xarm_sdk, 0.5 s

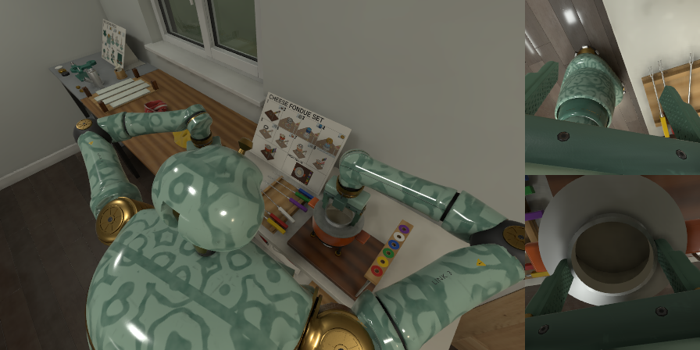R 439 -173 192, 2 0 -100, -23 -97 0, 87. L 417 297 196, -1 -1 -100, 65 -76 0, 110. Base. Camera -14 -175 824, 57 34 -75, 47 -88 -4
right.set_servo_cartesian([438.6, -173.3, 192.3, -179.8, -1.2, -13.1])
right.set_gripper_position(676)
left.set_servo_cartesian([416.9, 297.2, 195.9, 179.9, 0.6, 40.5])
left.set_gripper_position(850)
base.move(0.0, 0.0, 0.0)

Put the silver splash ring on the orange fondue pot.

right.set_servo_cartesian([438.5, -173.3, 191.5, -179.3, -1.1, -13.1])
right.set_gripper_position(776)
left.set_servo_cartesian([417.2, 296.9, 195.9, 180.0, 0.6, 40.5])
